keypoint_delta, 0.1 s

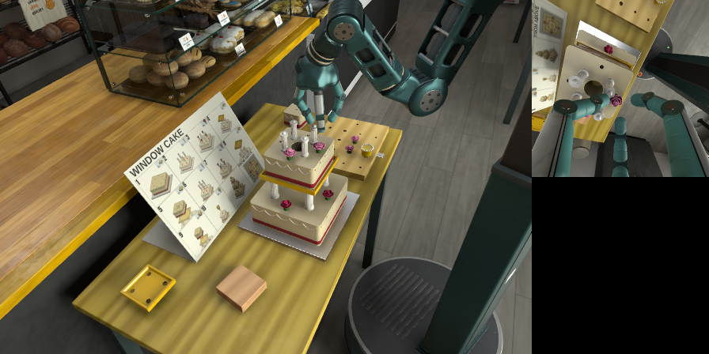R 93 493 766, 9 99 -4, 81 -10 -57, 37, tips 0 -27 152, 23 13 152, -23 13 152. Base. Camera 782, -5 65 76, 100 7 0

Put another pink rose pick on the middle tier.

R506499512497501504503501497t500500500i500500500m500500500 B500500500
